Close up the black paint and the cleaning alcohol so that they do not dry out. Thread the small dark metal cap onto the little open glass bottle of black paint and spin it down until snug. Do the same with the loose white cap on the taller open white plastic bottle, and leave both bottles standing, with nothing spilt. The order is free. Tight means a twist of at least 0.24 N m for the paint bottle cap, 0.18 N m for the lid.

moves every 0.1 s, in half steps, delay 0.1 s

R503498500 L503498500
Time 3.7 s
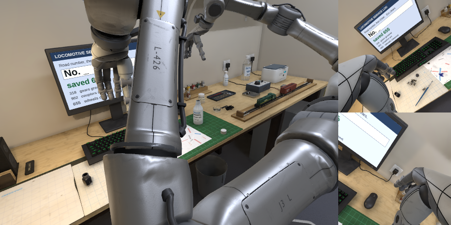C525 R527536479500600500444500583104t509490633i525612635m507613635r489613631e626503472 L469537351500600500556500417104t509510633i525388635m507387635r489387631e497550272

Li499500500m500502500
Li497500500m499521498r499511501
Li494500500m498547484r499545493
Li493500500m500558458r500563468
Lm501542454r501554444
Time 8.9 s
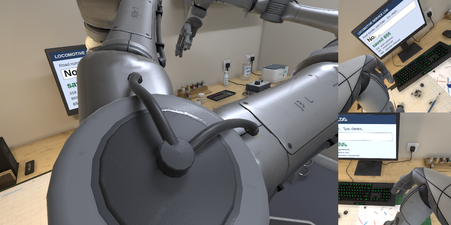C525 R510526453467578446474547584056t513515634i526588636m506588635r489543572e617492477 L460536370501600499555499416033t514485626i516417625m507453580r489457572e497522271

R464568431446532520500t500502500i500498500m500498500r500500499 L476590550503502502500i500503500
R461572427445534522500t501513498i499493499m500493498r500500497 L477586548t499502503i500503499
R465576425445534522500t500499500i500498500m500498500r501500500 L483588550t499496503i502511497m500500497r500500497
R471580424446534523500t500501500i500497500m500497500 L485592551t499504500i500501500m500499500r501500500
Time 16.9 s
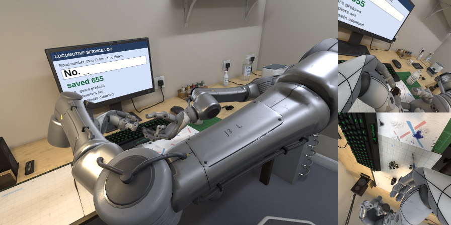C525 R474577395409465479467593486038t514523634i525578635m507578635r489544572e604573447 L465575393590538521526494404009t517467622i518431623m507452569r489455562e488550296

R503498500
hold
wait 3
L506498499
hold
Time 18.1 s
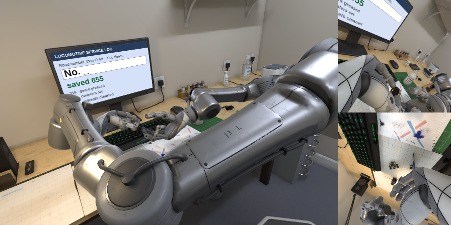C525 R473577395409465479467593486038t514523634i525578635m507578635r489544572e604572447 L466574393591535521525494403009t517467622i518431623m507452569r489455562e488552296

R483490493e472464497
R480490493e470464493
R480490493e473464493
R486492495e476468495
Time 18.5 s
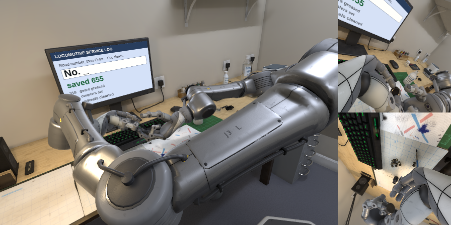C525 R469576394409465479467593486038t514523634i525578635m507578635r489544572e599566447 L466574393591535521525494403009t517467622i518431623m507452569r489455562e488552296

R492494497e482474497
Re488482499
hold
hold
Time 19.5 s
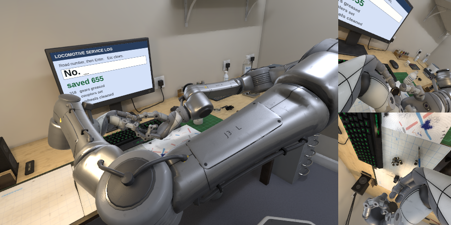C525 R467575393409465479467593486028t515529634i525573635m507573635r489544572e596562446 L466574393591535521525494403009t517467622i518431623m507452569r489455562e488552296

Ri500496500m500496500
Rt500498500i500496500m500496500
Ri500496500m500496500
Ri500496500m500496500
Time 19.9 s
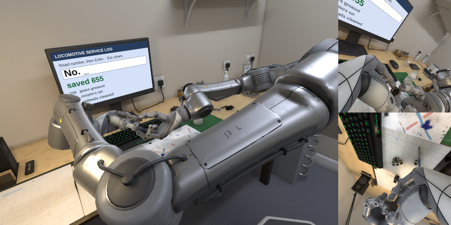C525 R467575393409465479467593486024t515528634i525568635m507568635r489544572e596562446 L466574393591535521525494403009t517467622i518431623m507452569r489455562e488552296

Ri500495500m500495500 Lt499496499
Ri500495500m500495500 Lt499496499
Ri500495500m500495500 Lt499496499
Ri500495500m500501500 Lt499496499
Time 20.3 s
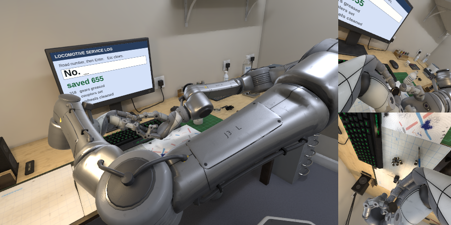C525 R467575393409465479467593486020t515527634i526563636m507564636r489544572e596562446 L466574393591535521525494403009t517467622i518431623m507452569r489455562e488552296

Rt500503499i500499499m500499499 Lt499496499
Rt501508499i499498499m500497499r500500498 Lt499496498
Rt501509498i499497498m500495498r500500497 Lt499496498
Rt500508499r500500497 Lt499496498
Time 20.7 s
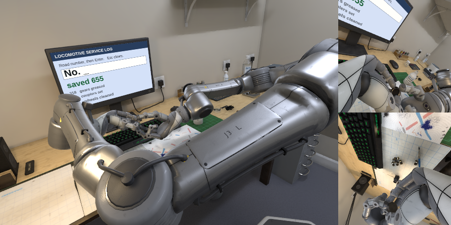C525 R467575393409465479467593486018t515529634i526563635m507564636r489544570e596562446 L466574393591535521525494403009t517467622i518431623m507452569r489455562e488552296

Rt500508499i499494499m500495498r500500497 Lt499496499
Rt500507499i499495499r500500497 Lt499496499
Rt500508498r500500497 Lt499496499
Rt500508498r500500497 Lt499496499
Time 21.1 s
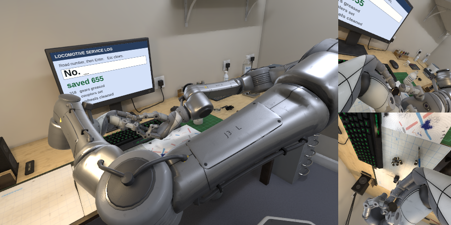C525 R467575393409465479467593486017t515529634i526562636m507564635r489544567e596562446 L466574393591535521525494403009t517467622i518431623m507452569r489455562e488552296

Lt499496499
Rt500508498r500501497 Lt499497499i500503499
Rt500508498r500501497 Lt500499500i500501500
Rt500508498 Lt500501500i500499500
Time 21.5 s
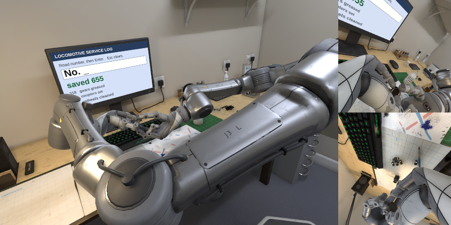C525 R467575393409465479467593486017t515529634i526562636m507564635r489545563e596562446 L466574393591535521525494403010t517468622i518431623m507452569r489455562e488552296

Rt500508498r500501498
Rt500508498 Lt500501500i500499500
Rt500508498r500501499 Lt500501500i500499500
Rt500508498 Lt500503500i500497500
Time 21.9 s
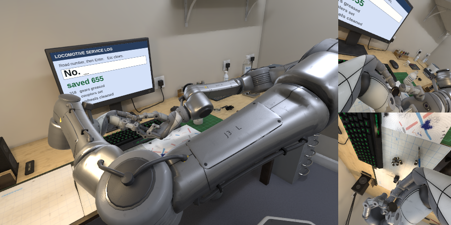C525 R467575393409465479467593486017t515529634i526562636m507563635r489546561e596562446 L466574393591535521525494403012t516469622i518430623m507452569r489455562e488552296

Rt500508498 Lt499505500i499494500m500501503r500501503
Rt500508498 Lt499505500i499495500m500501506r500501505
Rt500508498 Lm500501508r500501506
Rt500508498 Lm500500507r500501506
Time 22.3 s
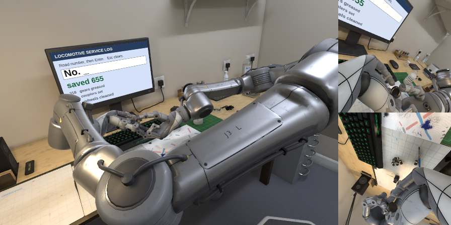C525 R467575393409465479467593486017t515529634i526562636m507563635r489546561e596562446 L466574393591535521525494403019t516474622i517424623m507453575r489456567e488552296

Rt500508498
Rt500508498 Lm500500503
Rt500508498 Lr500500501
Rt500508498 Lm500500501
Rt500508498 L503496500
R513500499t500508499i500496499 L494494498
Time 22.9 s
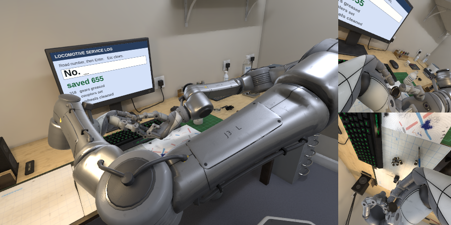C525 R467575393409465479467593486017t515529634i526562636m507563635r489546561e596562446 L466574393591535521525494403020t516475622i517424623m507453580r489456571e488552296

R522502504t499508499e509502511 L482490494
R526504504t499508499e511498518 L464482491
R524504505t500508498e508496516 L454478489
R515502503t500508498 L458480489
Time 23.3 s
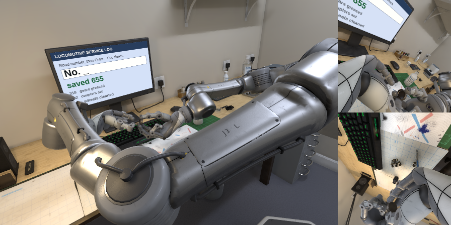C525 R471576394409465479467593486017t515529634i526562636m507563635r489546561e599563450 L460572391591535521525494403020t516475622i517424623m507453580r489456571e486550300

R507498500t500509498 L473486493
Rt500509498m499495498 L491492496
Rt500509498
Rt500509498r500501500
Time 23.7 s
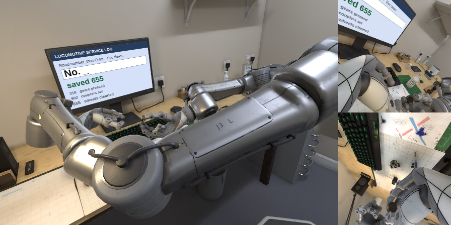C525 R472577394409465479467593486017t515529634i526562636m507563635r489546561e599563450 L455570390591535521525494403020t516475622i517424623m507453580r489456571e485549303

Rt500509498m500495498 L503496500
Rt500510498
Rt500510498 Lt499503503i500495504m500500504
Rt500510498 Lt497512510i501484511m499498522
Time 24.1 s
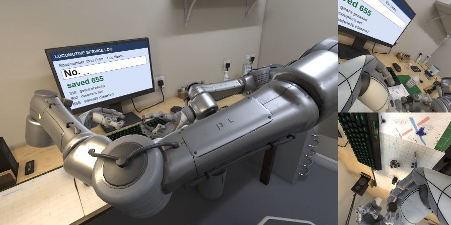C525 R472577394409465479467593486017t515529634i526562636m507563635r489547561e599563450 L455570390591535521525494403020t516475622i517424624m507453580r489456571e484549303

Rt499509498 Lt495525512i504472512m498476545
Rt499509498i498496498 Lt495529508i507474507m500442548
Rt499509498 Lt496523501i506482500m501439531
Rt499509498 Li505492498m502463510
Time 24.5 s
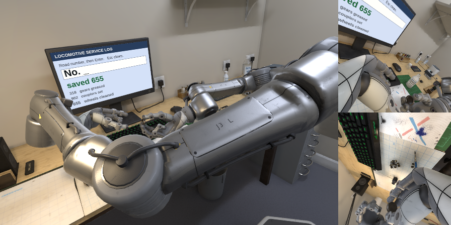C525 R472577394409465479467593486017t515529634i526562635m507563635r489547561e599563450 L455570390591535521525494403081t510502635i522393636m505416633r489456571e484549303

Rt499509498 Lt499505499m501483500
Rt499509498
Rt499510498 Lt500501500i500499500
Rt499510498 L502500497500498500500t501496501i500505501m500503500
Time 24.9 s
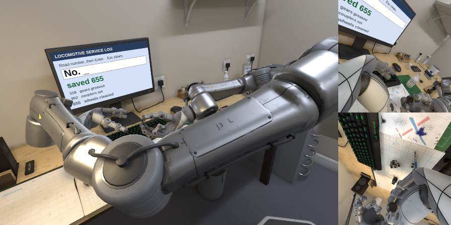C525 R472577394409465479467593486017t515529634i525562635m507563635r489547561e599563450 L455570390591535521525494403104t509510633i526388634m507388635r489456571e484549303

Rt499510498i500496499 L494504488500494500500t501493501i500509501m500507500
Rt499510498 L482510477499488502500t502490501i500512501m500510500
Rt499510498 L464520461500478503500t501491500i500511500m500511500
Rt499510498 L448530445500468503500i500510500m500511500
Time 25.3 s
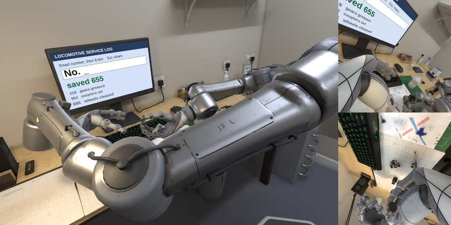C525 R472577394409465479467593486017t515530634i526562635m507563635r489547561e599563450 L451572387590536527531494405089t510503634i526398636m507396635r489456571e486550299

Rt499510497 L441536435499462504500i500510500m500511500
Rt499510497 L439538431501462506500t500499498i500511500m500511500
Rt499510497m500494497 L439538431501462506500t501495500i500510500m500511500
Rt499510497i499495498 L440540434499460504500t501492500i500504500m500505500e516504467
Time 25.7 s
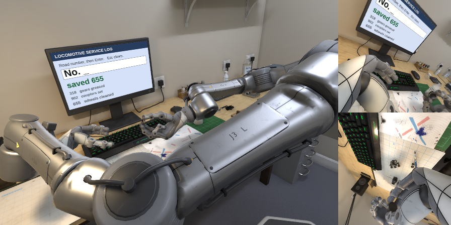C525 R472577394409465479467593486017t515530634i526562636m507563635r489547561e599563450 L438580374578538549555496416070t511497634i526412636m507410635r489456571e490551290

Rt499511497 L439542438499460504500t502490500i500503500m500504500e516506475
Rt499511498 L441546442499462504500t502489500e513516485
Rt499512497 L442554450501464506500t500498500i500503500m500503500e511526498
Rt499512497 L445560460501466506500t500496500i500504499m500504499r500500497
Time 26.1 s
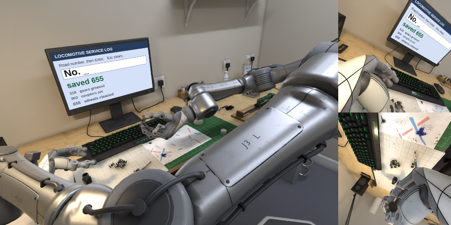C525 R472577394409465479467593486017t515529634i526562635m507563635r489547561e599563450 L424590362561541568576497435053t513485634i525416636m507416635r489456571e494553285

Rt499512497 L448562469499468504500t500499500i500500499m500501500r500500501
Rt499512497 L453560476499472504500i500499500r500500501
Rt499512497 L466544482500478503500t500498500m500498500
Rt499512497 L480528490499486502500m500499500
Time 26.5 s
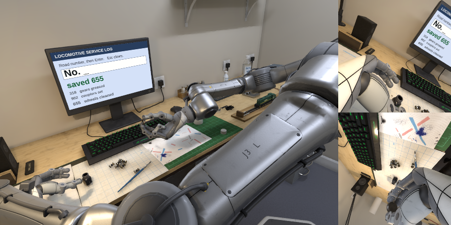C525 R472577394409465479467593486016t515530634i526562635m507563635r489547561e599563450 L412603356544542580588500452051t513484634i526417635m507417635r489456571e494559288

Rt499512497 L492510497499492502500
Rt499512497 Lt500499500
Rt499512497
Rt499512497 L504496501
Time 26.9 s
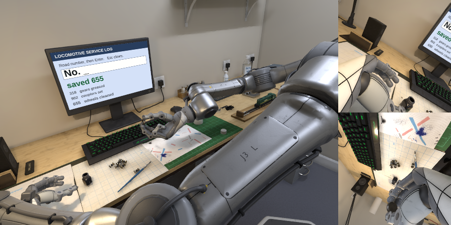C525 R472577394409465479467593486016t515530634i526562635m507563635r489547561e600563450 L409606355539542582590500456050t513483634i526417635m507417635r489456571e495560289

Rt499512497i499496499 L506498502t500498500i500502500m500502500
Rt499512497 L509506509t500499500i500501500m500501500
Rt499512497 L513516519500496500500t500494500i500503500m500502500r500500499
Rt499511497 L519528531500494500500t500499500i500502500r499500500
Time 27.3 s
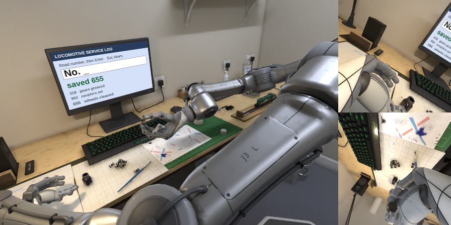C525 R472577394409465479467593486017t515530634i526562635m507563635r489547561e600563450 L410607356539542582590500457047t513481634i526418635m507418635r489456571e495562288

Rt499512497 L523534539500492500500t500499500i500501500r499500500
Rt499511497 L523532539t500495499i500503499m500503499r500500499
Rt499511497 L520524534t500499500i500501500m500501500r501500500
Rt499511497 L518518530t500497500i500502500m500501500
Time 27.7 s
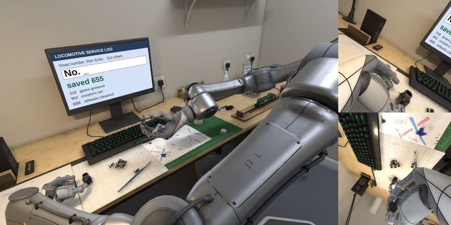C525 R472577394409465479467593486016t515530634i526562635m507563635r489547561e600563450 L413613363536542583592500460043t514479634i525420635m507419635r489456571e498565288

Rt499511497 L514514528t500502501i500499501r500500501e502508511
Rt499511497 L511508518t500501500i500499500e499504509
Rt499511497 L507502510e499504509
Rt499511497 L506500505e499504509
